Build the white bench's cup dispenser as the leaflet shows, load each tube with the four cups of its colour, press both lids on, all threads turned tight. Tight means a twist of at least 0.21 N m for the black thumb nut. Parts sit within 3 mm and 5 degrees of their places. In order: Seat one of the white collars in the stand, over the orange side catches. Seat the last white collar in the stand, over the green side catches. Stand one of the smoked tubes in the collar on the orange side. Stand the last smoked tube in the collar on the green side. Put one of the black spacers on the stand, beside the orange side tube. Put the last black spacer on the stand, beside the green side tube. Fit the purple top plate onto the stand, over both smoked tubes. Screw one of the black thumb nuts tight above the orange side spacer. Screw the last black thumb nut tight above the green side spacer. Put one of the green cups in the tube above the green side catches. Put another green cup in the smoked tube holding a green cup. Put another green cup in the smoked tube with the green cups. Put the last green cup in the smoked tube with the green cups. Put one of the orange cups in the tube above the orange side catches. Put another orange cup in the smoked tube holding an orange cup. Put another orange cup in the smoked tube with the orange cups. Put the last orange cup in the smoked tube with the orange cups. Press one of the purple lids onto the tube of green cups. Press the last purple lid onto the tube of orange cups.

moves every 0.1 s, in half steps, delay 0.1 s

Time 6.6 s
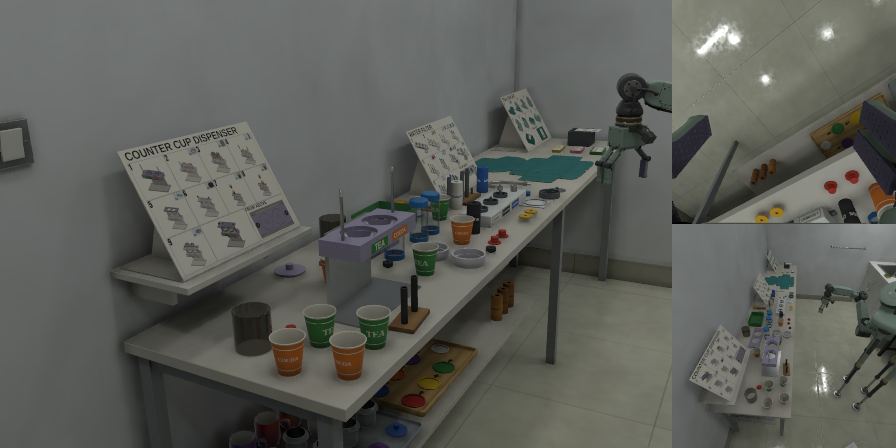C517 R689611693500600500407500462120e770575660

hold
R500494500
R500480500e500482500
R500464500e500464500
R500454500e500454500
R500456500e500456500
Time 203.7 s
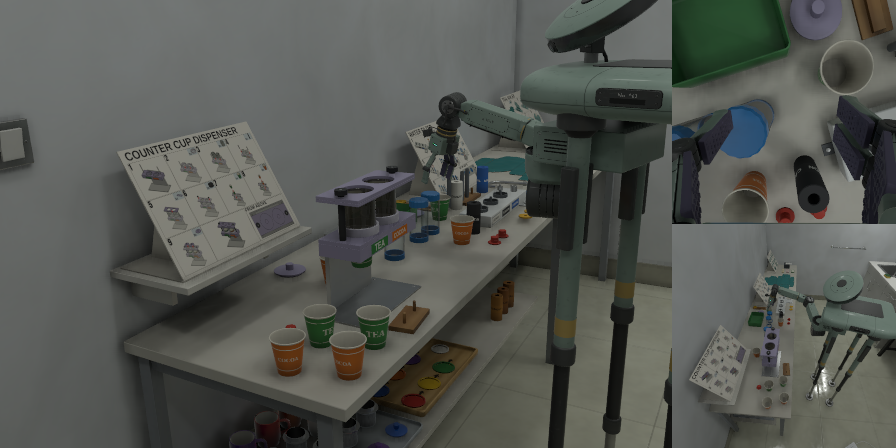C517 R578626788481596522575500566091e655591716

R539540590
R538538581504498502500
R522538557
R508534534
R497518514
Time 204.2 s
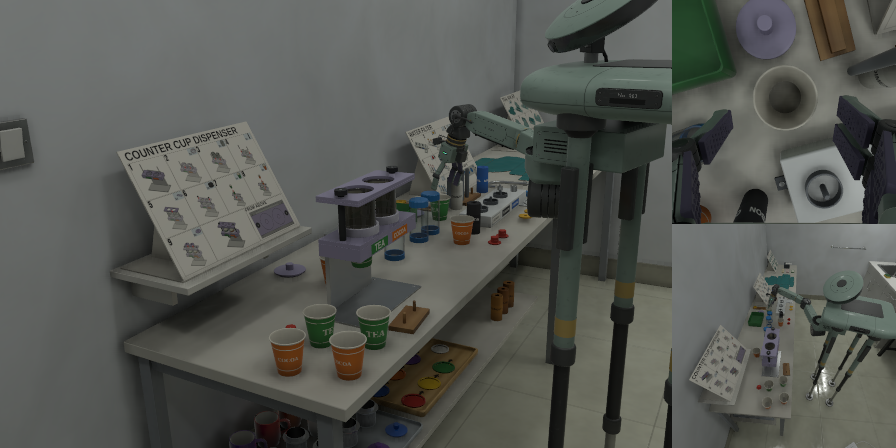C517 R587637807479595522573500568091e648596719

hold
hold
hold
R496512500
R492526503
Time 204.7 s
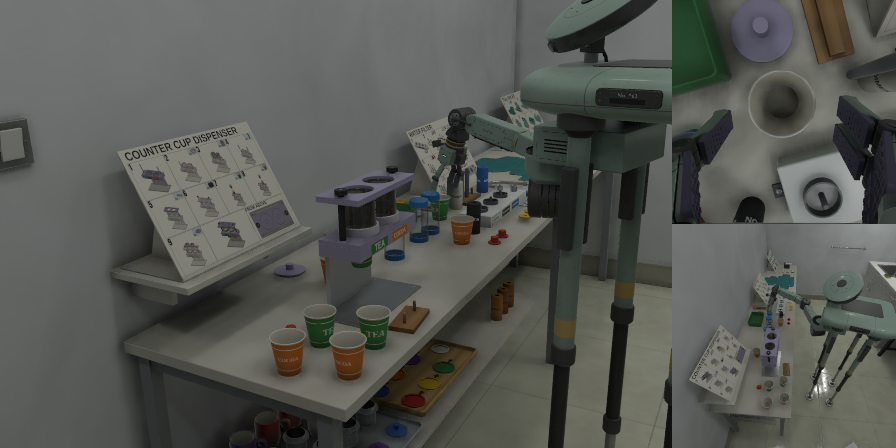C517 R586639808479595523574500568091e647597719

R489538506
R490542509
R492536510
R495528507
R497514503
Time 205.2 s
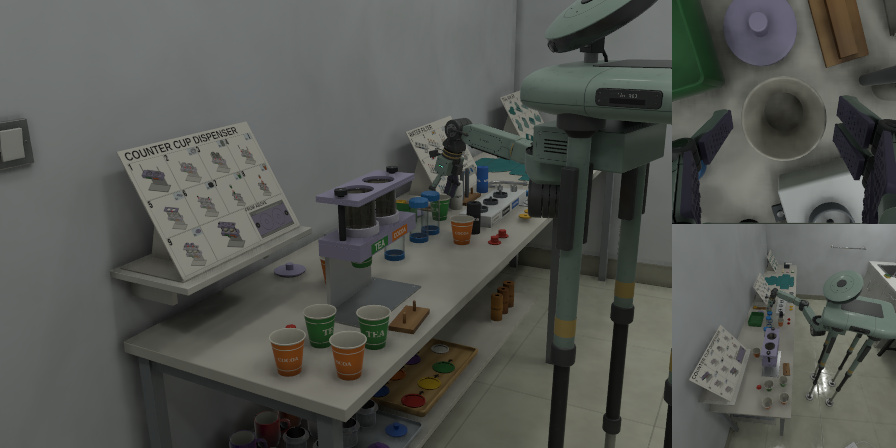C517 R584648810479595523574500568091e645601720

hold
hold
R500500500500500500471
hold
hold
hold
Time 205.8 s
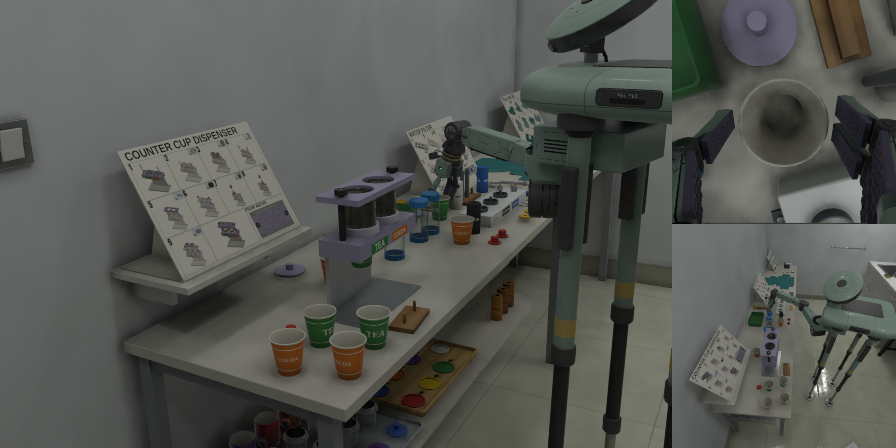C517 R584649810479595523574500567085e644602720

hold
hold
hold
hold
R500502500500500500503
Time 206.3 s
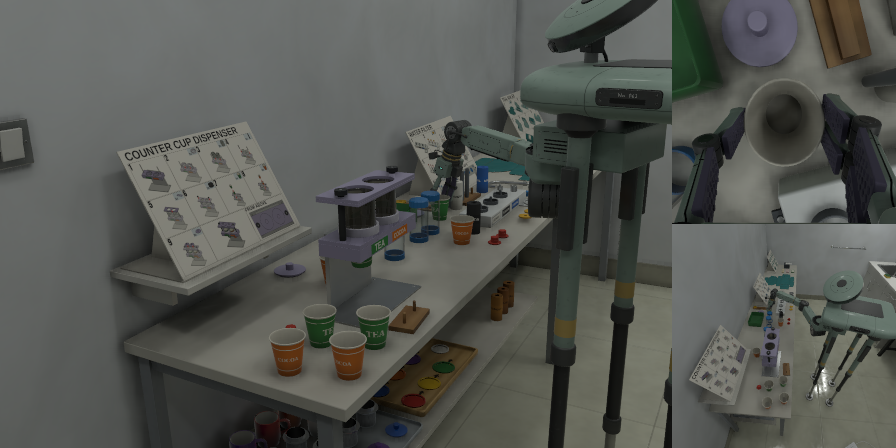C517 R584649810479595523574500568065e644602720

hold
hold
hold
hold
hold
R504478495
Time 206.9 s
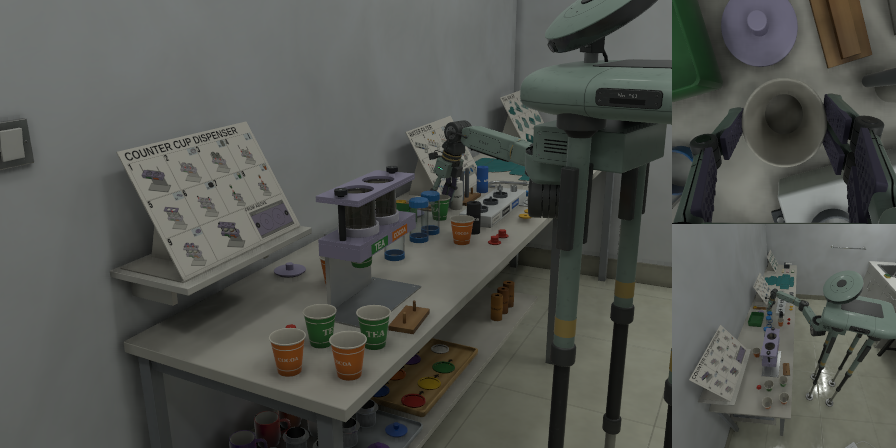C517 R584649810479595523574500568068e644602720

R507454488
R502428475500494500500
R487416462498486499500e511472494
R466412451500476500500e503466499
R452418443500470500500e496466498
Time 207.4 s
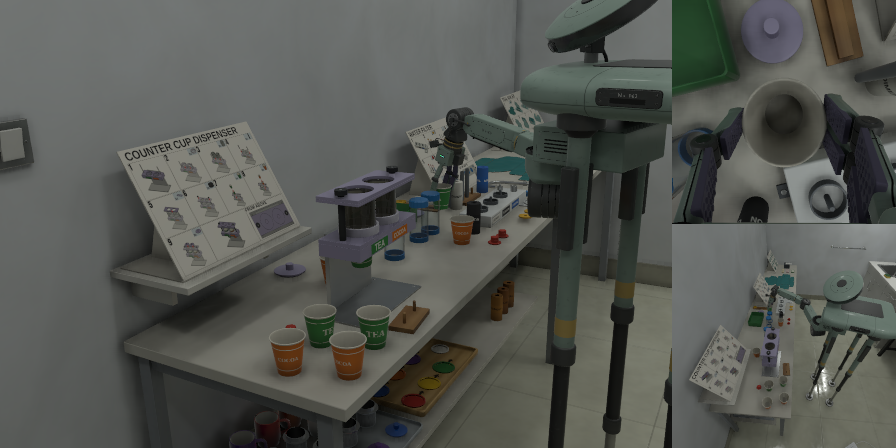C517 R584638806479595523572499570068e647597719

R446418441498468499500
R444418438498466499500
R444418438500466500500
R444418438499466502500
R444418438497466501500
